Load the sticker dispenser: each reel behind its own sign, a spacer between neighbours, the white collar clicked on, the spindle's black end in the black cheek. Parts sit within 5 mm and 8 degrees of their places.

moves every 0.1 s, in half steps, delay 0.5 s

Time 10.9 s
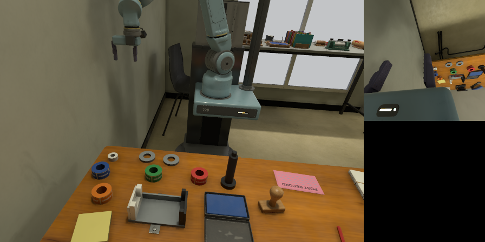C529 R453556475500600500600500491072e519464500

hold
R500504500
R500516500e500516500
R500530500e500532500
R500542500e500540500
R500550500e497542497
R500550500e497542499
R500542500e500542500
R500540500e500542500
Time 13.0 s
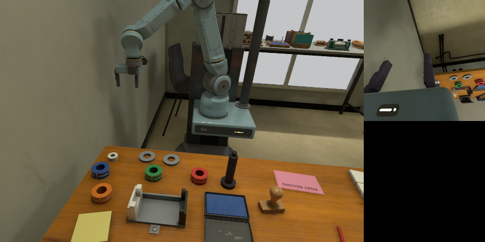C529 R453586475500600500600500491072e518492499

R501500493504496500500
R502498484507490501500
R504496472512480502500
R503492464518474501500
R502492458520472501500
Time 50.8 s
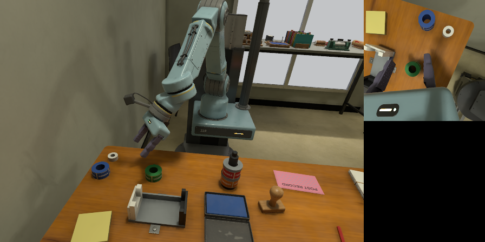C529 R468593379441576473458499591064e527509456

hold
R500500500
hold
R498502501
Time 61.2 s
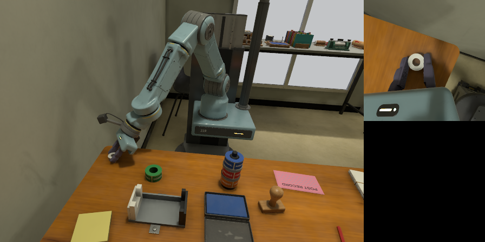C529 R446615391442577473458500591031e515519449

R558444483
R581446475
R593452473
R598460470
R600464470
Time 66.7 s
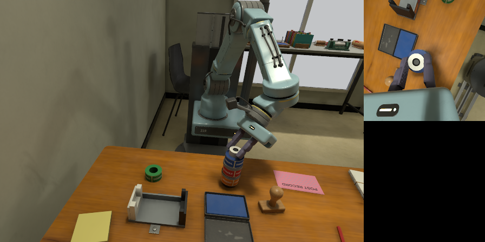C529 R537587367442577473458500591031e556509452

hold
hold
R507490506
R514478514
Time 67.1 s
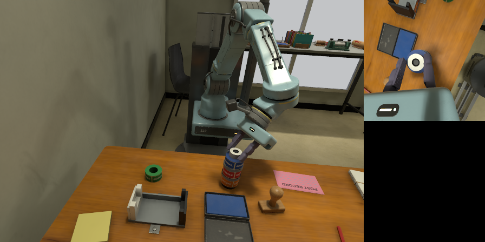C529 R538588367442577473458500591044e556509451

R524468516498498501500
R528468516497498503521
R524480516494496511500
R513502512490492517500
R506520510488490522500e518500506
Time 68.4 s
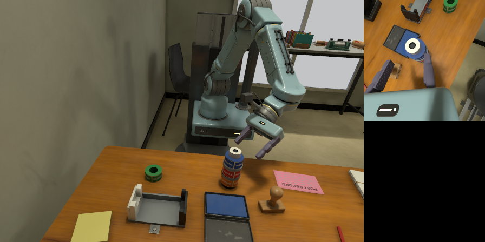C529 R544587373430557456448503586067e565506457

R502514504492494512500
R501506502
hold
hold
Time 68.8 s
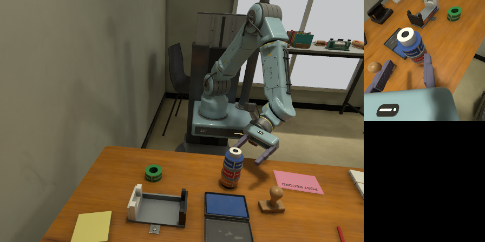C529 R544594375426537444440501580067e572511453

R487508490
R473516481
R464520476
R463516474
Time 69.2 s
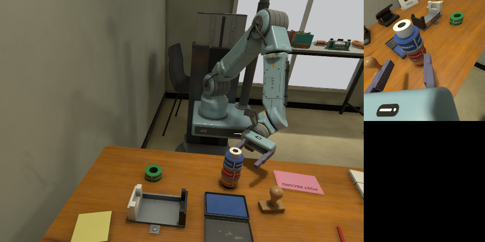C529 R544598376426526438436500577067e577515450

R468514474
R476510479500500500473
R489504485
R501502491
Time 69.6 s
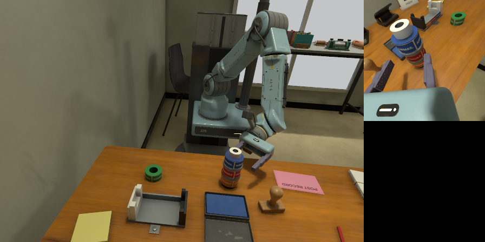C529 R541599374426526438436500577067e576516448

R503500497
hold
hold
R500484500
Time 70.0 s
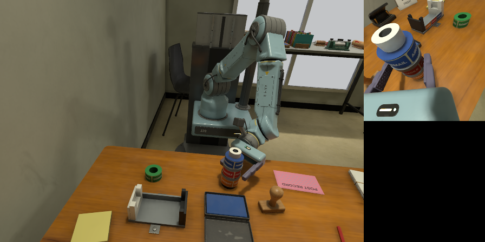C529 R535603369426526438436500577064e573520443

R500464500
R494446496500502494500
R486440493503504486500
R474450489504508479500
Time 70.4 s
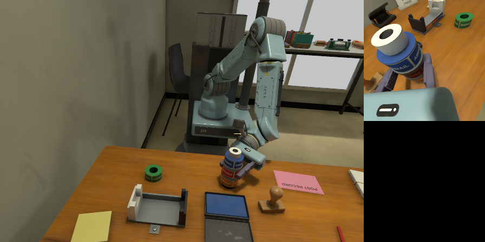C529 R535603368426526438436500577049e573520443

R468466485506510472500
R467482483508510466500
R468490485505510465500
R467496483505510465500
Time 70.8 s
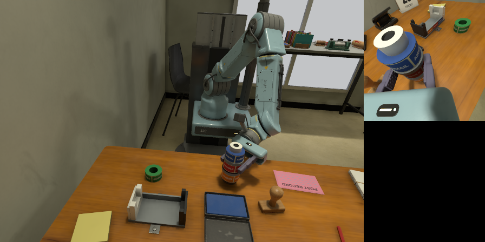C529 R534596367426528439436501577049e571516447

R469500482508510466500
R469504482508510466500
R469506482506510467500
R467504483505510465500
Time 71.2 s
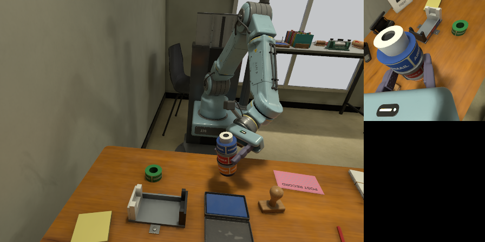C529 R528588364429545445443509582049e562510452

R469504482507510465500
R469504482508510466500
R471506482506510467500
R471504482506510467500
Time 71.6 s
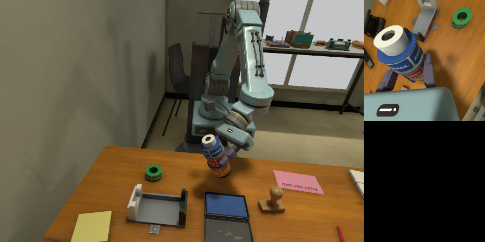C529 R521588360440565454453518586049e551509452

R469504482507510465500
R472502484507510465500
R470502484506510467500
R471502482506510467500
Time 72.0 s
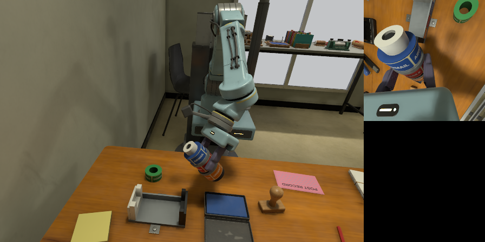C529 R514589356455581462466524591049e538512449

R471502482508510466500
R471502482508510466500
R473504481506510467500
R473506483505510470500
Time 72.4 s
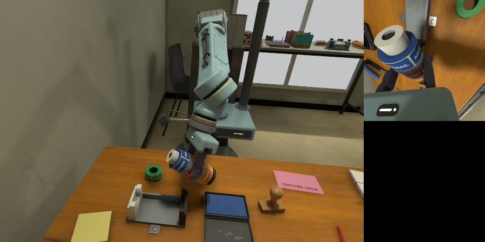C529 R507590352476592469479526594049e525518445

R476510484506510472500
R477516486506508474500
R479524487505506476500
R488528492503504486500
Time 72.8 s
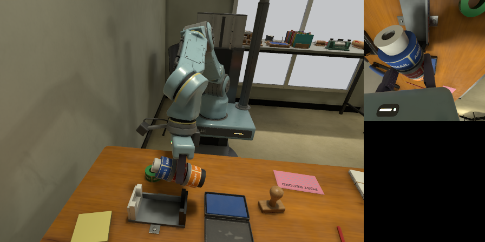C529 R501590348498597476493524597049e515528440

R494530496
R500518500499502498500
hold
R500498500
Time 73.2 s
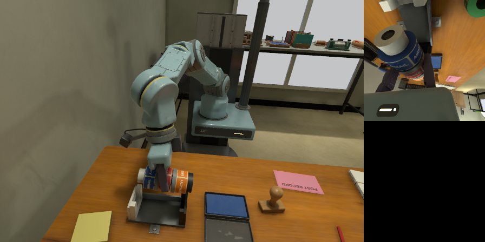C529 R495593345518596480505519598049e508543433

hold
hold
hold
hold
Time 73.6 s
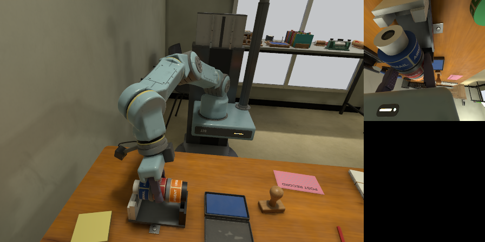C529 R494599343524595481508517598049e505549431

R496502500
R494504500
R494506500
R496506502
R498510501
R500508500
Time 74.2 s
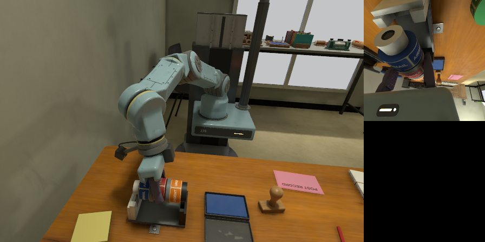C529 R494599343524595481509518598049e505549431

R500506500
R500504500
R502502499
R503502501
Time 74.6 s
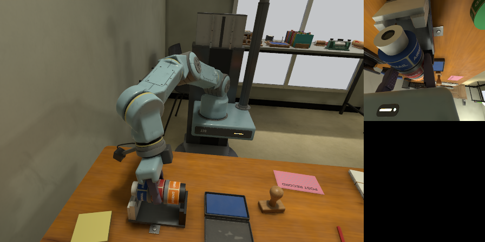C529 R492600343524595481509518598049e505550431

R503504501
R500508500
R499510498
R500510500
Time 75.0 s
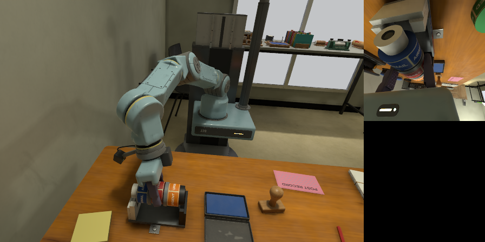C529 R492602343524595481509518598049e504550431

R500510500
R498508501
R500510500
R500510500
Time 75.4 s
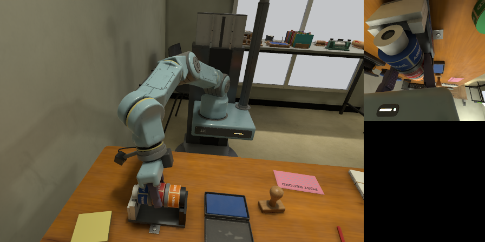C529 R493603344524595481509518598049e504550431

R500510500
R498508501
hold
hold
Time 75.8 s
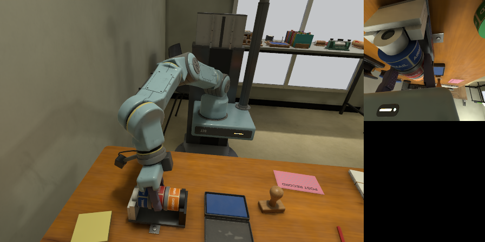C529 R493606343524595481509518598049e504551431

R500500500500500500514
hold
hold
hold
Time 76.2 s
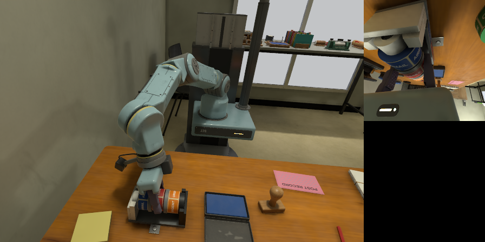C529 R493608344524595481509518598049e503551431

R500498500
R502486504
R502468506500500500509
R500440506
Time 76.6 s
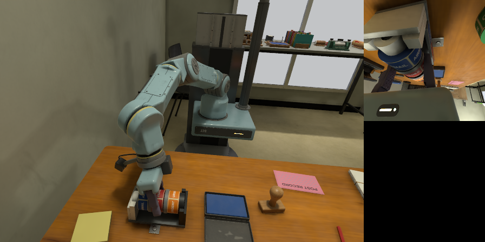C529 R493608344524595481509518598061e503551431

R501418502
R502406499
R500412500
R500430500
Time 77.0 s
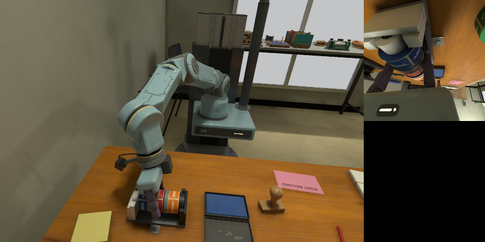C529 R493607344524595481509518598063e503550432

R500450500
R502472499
R502488499
hold
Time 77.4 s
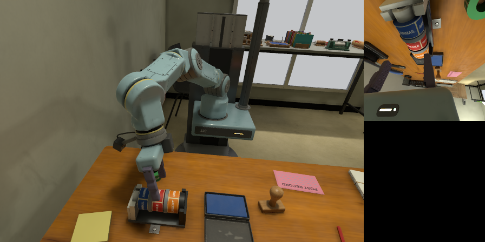C529 R493590344524595480509518598072e506547432

hold
hold
hold
hold
